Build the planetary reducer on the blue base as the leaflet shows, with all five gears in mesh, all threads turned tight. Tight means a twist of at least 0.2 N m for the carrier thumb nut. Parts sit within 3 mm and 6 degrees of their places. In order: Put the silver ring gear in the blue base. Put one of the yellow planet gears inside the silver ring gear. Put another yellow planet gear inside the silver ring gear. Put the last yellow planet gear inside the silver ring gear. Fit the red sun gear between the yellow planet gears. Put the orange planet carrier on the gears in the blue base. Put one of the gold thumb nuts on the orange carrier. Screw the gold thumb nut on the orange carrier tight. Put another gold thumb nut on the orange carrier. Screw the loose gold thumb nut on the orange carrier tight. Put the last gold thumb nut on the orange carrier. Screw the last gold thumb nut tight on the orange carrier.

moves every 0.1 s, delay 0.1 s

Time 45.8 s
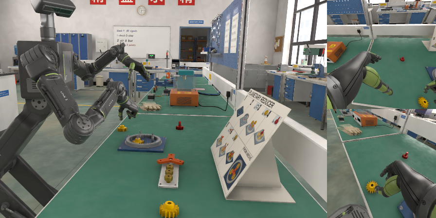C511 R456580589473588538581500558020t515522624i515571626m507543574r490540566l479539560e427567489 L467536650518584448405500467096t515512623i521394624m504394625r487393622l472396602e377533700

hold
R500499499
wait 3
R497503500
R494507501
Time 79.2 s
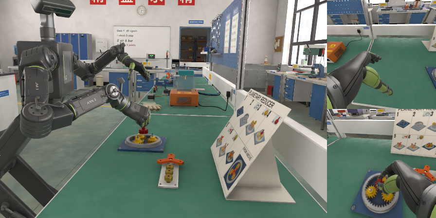C511 R482575538510580559599500484002t515535624i517558625m506545563r490542556l478542551e407551454 L467535650518584448405500467096t515512623i521394624m504394625r487393622l472396602e377533700

R500502500
R499501500t503516494r500501500
R499501500
hold
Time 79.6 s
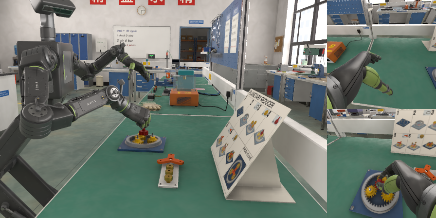C511 R482576539510580559599500484002t515535624i517558625m506545563r490543556l478542551e406551454 L467536650518584449405500467096t515512623i521394624m504394625r487393622l472396602e377533700

hold
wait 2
R499500499500501500500
R499500499500503500500
R499501500500505499500
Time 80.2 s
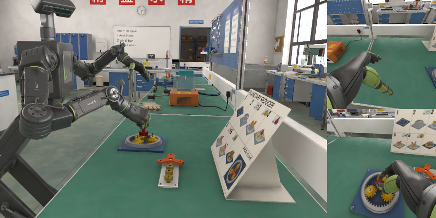C511 R482577538510580559598500482002t516535624i517558625m506545563r490543556l478542551e406552454 L467535650518584449405500467096t515512623i521394624m504394625r487393622l472396602e377533700

R499503500500505499500
R498506500500503500500
R499508500
R499509500500501500500e498501500
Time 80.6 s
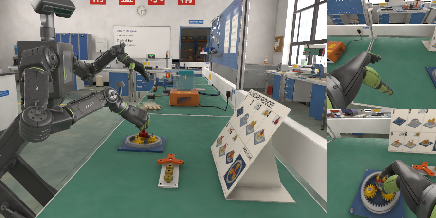C511 R482579539514580558597500477002t516535624i517558625m506545563r490543556l478542551e405555456 L467536650518584449405500467096t515512623i521394624m504394625r487393622l472396602e377533700

R499509500e498501500
R499508499
R499507500
R500506500
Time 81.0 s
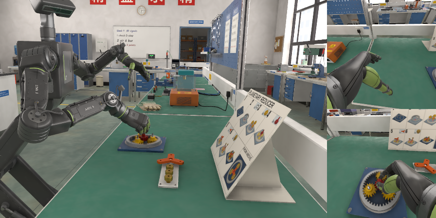C511 R482583539514580558597500476002t516535624i517558625m506545563r490543556l478542551e404555456 L467536650518584449405500467096t515512623i521394624m504394625r487393622l472396602e377533700

R500506500
R499504499
R499502499
R500501499
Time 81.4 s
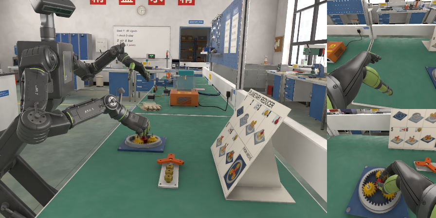C511 R482585539514580558597500476002t516535624i517558625m506545563r490543556l478542551e403557457 L467536650518584449405500467096t515512623i521394624m504394625r487393622l472396602e377533700

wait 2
Rt502508498i501492497
Rt499500500i500499500
Rt500498500i500502500
Rt500496500i500504500
R499500500t500496500i500504500
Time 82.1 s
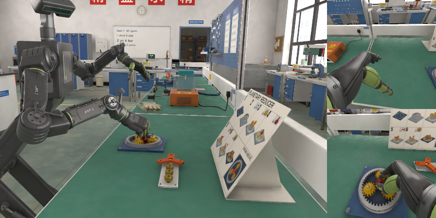C511 R482586539515580558597500476005t516533624i517560626m506545563r490543556l478542551e403557457 L467535650518584449405500467096t515512623i521394624m504394625r487393622l472396602e377533700

hold
Ri499503500m500498503r500498503l500498503
Rt500499500m500498507r500497504l500499503
Rm500498507r500498506l501498506
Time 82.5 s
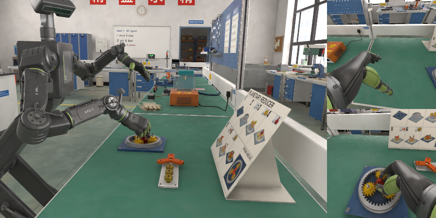C511 R482586539514580558597500476009t516530624i516564625m507544564r490542558l478541552e403557457 L467536650518584449405500467096t515512623i521394624m504394625r487393622l472396602e377533700

Rt499499500i499501500m500500504r500500504l501500504
Rm500500502r500500503l500500503
Rm500500502r500500502l500500502
Rr500500502
Rm500500502r500500502
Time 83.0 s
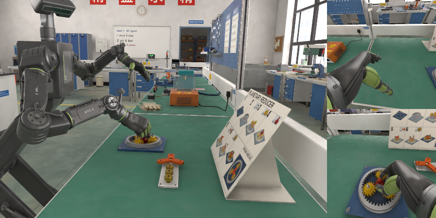C511 R482586539514580558597500476010t515529624i515566625m507543571r490540564l478540558e403557457 L467535650518584449405500467096t515512623i521394624m504394625r487393622l472396602e377533700

Rm500500502r500500502l500500501
R500497499m500500502
R499493499
R501487496t500488500i500512500m500501502l501499501
R504483490500501500500t500476500i500524500
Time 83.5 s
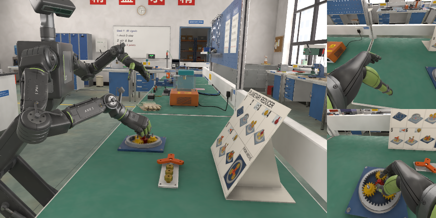C511 R482583538515580558597500476014t515527624i515568626m507543574r490540566l478540559e403555456 L467536650518584449405500467096t515512623i521394624m504394625r487393622l472396602e377533700

R509482481499503500500t500473500i500526500
R514485471499505501500
R518490462498506501500
R521494456498507501500
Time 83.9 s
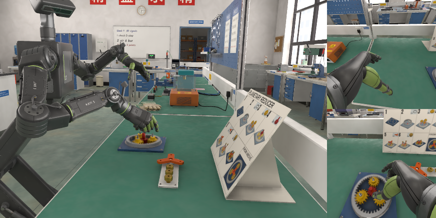C511 R487577529517581556596500471052t515501624i515593626m507544575r490540566l479539560e404550452 L467535650518584448405500467096t515512623i521394624m504394625r487393622l472396602e377533700

R522497455498507501500i500501500
R523499453497507501500
R523500453497508500500
R523501453498508500500
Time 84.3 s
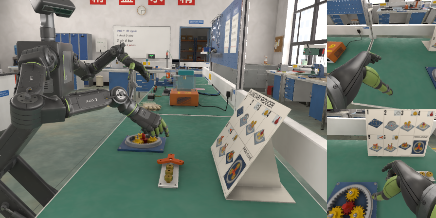C511 R498577509521583551592500461054t515500624i515594626m507544575r490540566l479539560e403542447 L467535650518584449405500467096t515512623i521394624m504394625r487393622l472396602e377533700

R522503454498507501500e502490496
R522504455497507501500e505493498
R520505459497507501500e506498501
R517505465498506501500
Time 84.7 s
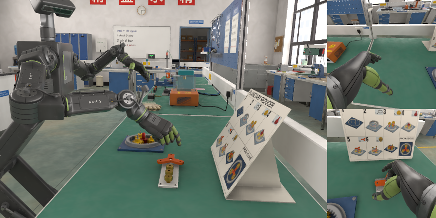C511 R508579489525585546587500451054t515500624i515594626m507544575r490540566l479539560e404538446 L467535650518584449405500467096t515512623i521394624m504394625r487393622l472396602e377533700

R513503472499505501500
R510502480499504500500
R506501487
R502500493499501500500
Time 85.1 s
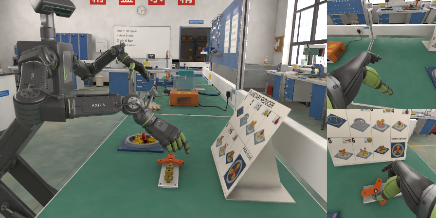C511 R514581478527586543584500446054t515500624i515594626m507544575r490540566l479539560e407538447 L467535650518584449405500467096t515512623i521394624m504394625r487393622l472396602e377533700

R500500497
hold
R499500501
hold
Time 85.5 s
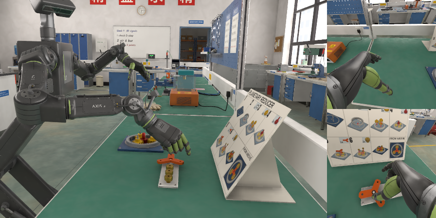C511 R515581476527586542584500445054t515500624i515594626m507544575r490540566l479539560e407539447 L467535650518584449405500467096t515512623i521394624m504394625r487393622l472396602e377533700

R499500500
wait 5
R499498501
hold
hold
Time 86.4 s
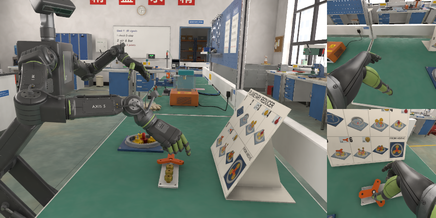C511 R515582477527586542584500445054t515500624i515594626m507544575r490540566l479539560e407539447 L467535650518584449405500467096t515512623i521394624m504394625r487393622l472396602e377533700

hold
R498502501500501500500
R496507502
R494512504
R494516506500501500500
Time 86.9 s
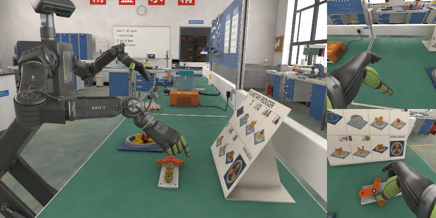C511 R514584477528586542583500444054t515500624i515594626m507544575r490540566l479539560e407540447 L467535650518584449405500467096t515512623i521394624m504394625r487393622l472396602e377533700

R498517507
R501515506
R502511505
R501507503
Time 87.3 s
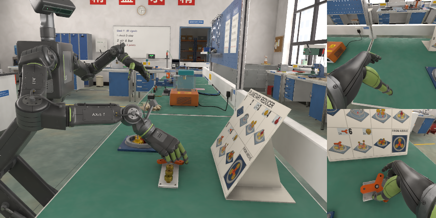C511 R514591480528586542583500444054t515500624i515594626m507544575r490540566l479539560e406544449 L467535650518584449405500467096t515512623i521394624m504394625r487393622l472396602e377533700

hold
R500500501
Rt500505500i500496500
R499499500
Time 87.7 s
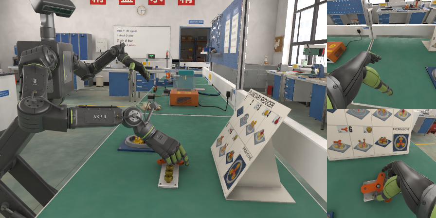C511 R514592480528586542583500444054t515500624i515594626m507544575r490540566l479539560e407545450 L467535650518584449405500467096t515512623i521394624m504394625r487393622l472396602e377533700

Rt500505500i500496500
Rt500505500i500496500
Rt500505500i500496500
Rt500505500i500496500
Rt501500500i500496500
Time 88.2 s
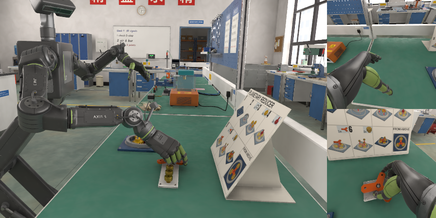C511 R514592480528586542583500444043t515507624i515588626m507544575r490540566l479539560e407545450 L467535650518584449405500467096t515512623i521394624m504394625r487393622l472396602e377533700

Rt500504500m500500499
Rt501511500i501490500m500500497r500500498l500500498
Rt501518499i501484499r500500497
Rt501518499i501483499m500500497l501500497
Rt501518499i501482499m500500497r500500497
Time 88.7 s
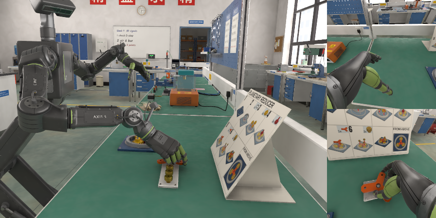C511 R514592480528586542583500444041t515509624i515586625m507544571r490540563l479539557e407545450 L467535650518584449405500467096t515512623i521394624m504394625r487393622l472396602e377533700

Rm500500497r500500497l501501497
Rm500500497
Rm500500497r500500497l500500498
R499498500m500500497l500500498
R499494500m500500497r500501497l500500498
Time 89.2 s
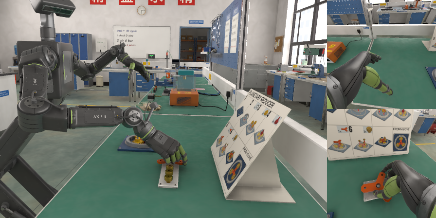C511 R514592480528586542583500444041t515509625i515586625m507544568r490540560l479540555e407545450 L467535650518584449405500467096t515512623i521394624m504394625r487393622l472396602e377533700

R499489501
R497483506500499500500t501518498m500500497l500501498
R493479514500497500500m500501498r499501498
R489481525500494500500
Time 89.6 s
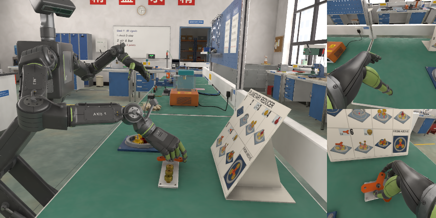C511 R514589481528587542583500444041t515509625i515586625m507544564r490541558l479540552e407544450 L468535650518584449405500467096t515512623i521394624m504394625r487393622l472396602e377533700

R485484534500491500500
R482488541500489500500r500502499l500501499e499495497
R480489543500488500500
R480489544500488500500
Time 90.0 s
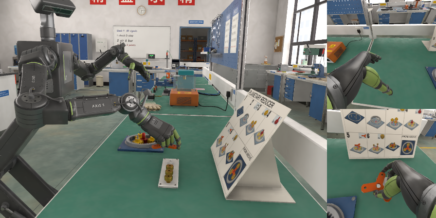C511 R506582497522587545590500457041t515510624i515586625m507545563r490543556l478541551e406541448 L467535650518584449405500467096t515512623i521394624m504394625r487393622l472396602e377533700

R481489544500489500500
R481490544500489500500
R481493543500489500500
R482496542500489500500
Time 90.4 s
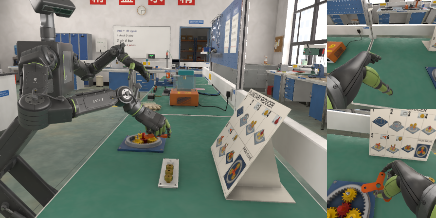C511 R498578514515587547596500470041t515510624i515586625m507545563r490543556l478542550e408544450 L467535650518584449405500467096t515512623i521394624m504394625r487393622l472396602e377533700

R482499541501489500500
R485502535501491500500
R487506529500492500500
R490506522500494500500
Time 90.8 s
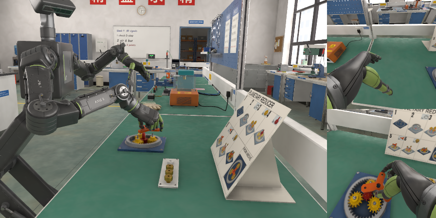C511 R491578531508587549599500485041t515510624i515586625m507545563r490543556l478542550e411549455 L467536650518584449405500467096t515512623i521394624m504394625r487393622l472396602e377533700

R493506515500496500500
R495504508
R497502504500499500500
R499500501
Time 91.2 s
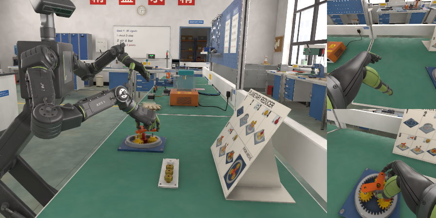C511 R487581539504587549600500492041t515510624i515586625m507545563r490543556l478542550e412553458 L467536650518584449405500467096t515512623i521394624m504394625r487393622l472396602e377533700

R500500499
R499500499
R499500499
hold
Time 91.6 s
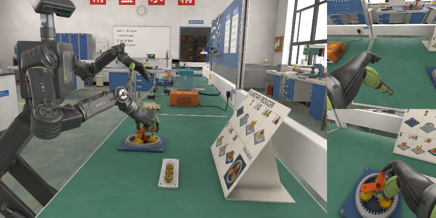C511 R487581539504587549600500492041t515510624i515586625m507545563r490543556l478542550e412553458 L467536650518584449405500467096t515512623i521394624m504394625r487393622l472396602e377533700

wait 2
R498500500
R498501500499499501500
R497502500
R498503499499499500500
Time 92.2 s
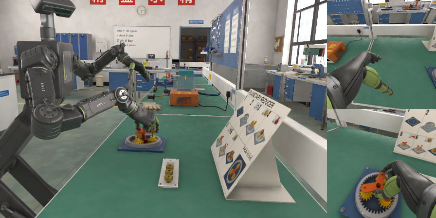C511 R487582539503587549600500493041t515510624i515586625m507545563r490543556l478542550e412553458 L467536650518584449405500467096t515512623i521394624m504394625r487393622l472396602e377533700

R498505499
R499506500
R499507500
R499507500
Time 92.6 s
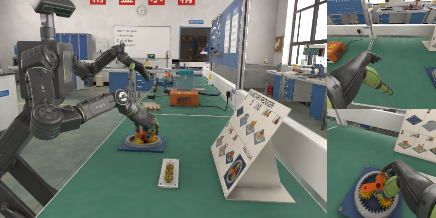C511 R486585539503588548600500494041t515510624i515586625m507545563r490543556l478542550e412554458 L467536650518584449405500467096t515512623i521394624m504394625r487393622l472396602e377533700

R499505500
R499503500
R499501499
hold
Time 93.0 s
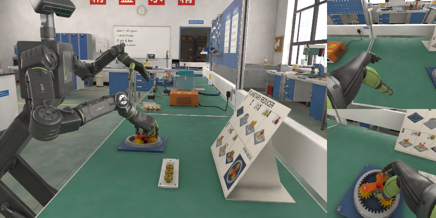C511 R486587539503588548600500494041t515510624i515586625m507545563r490543556l478542550e411555458 L467536650518584449405500467096t515512623i521394624m504394625r487393622l472396602e377533700

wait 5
R499500499
hold
hold
Rt500509500i501490500
Rt499500500i499500500
Rt500498500i500502500
Rt500496500i500504500
Rt500496500i500504500
R500499500
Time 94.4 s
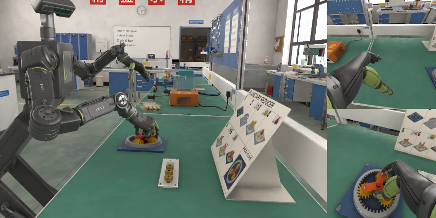C511 R486587539503588548600500494047t515506625i515591626m507545563r490543556l478542550e411554458 L467536650518584449405500467096t515512623i521394624m504394625r487393622l472396602e377533700

Rt500497500i500501500m500499505r500498504l500498503
Rm500498507l500499503
Rt500498500m500498508r500498507l501498506
Rm500500506r500500504l501499503
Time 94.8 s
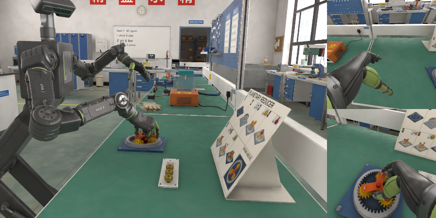C511 R486587539503588548600500494049t515503625i515592626m507543570r490541560l478540554e411555458 L467536650518584449405500467096t515512623i521394624m504394625r487393622l472396602e377533700

Rr500500502
Rm500501502r500500502l500500502
hold
R499496500r500500502
R499492499m499500501r500500502l500500502
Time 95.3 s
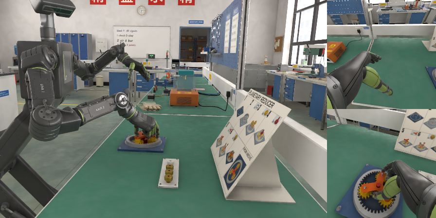C511 R486587539503588548600500494050t515503625i515592626m507544573r490541563l478539557e411555458 L467536650518584449405500467096t515512623i521394624m504394625r487393622l472396602e377533700

R499488499
R499486500
R499489500r500499501l501500501e504493497
Re503495497
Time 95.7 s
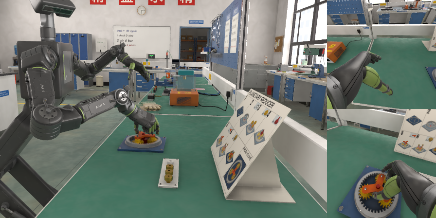C511 R486582539503588548600500494050t515503625i515592626m506544574r490541565l478539559e412552458 L467536650518584449405500467096t515512623i521394624m504394625r487393622l472396602e377533700

hold
hold
hold
Rt500499500
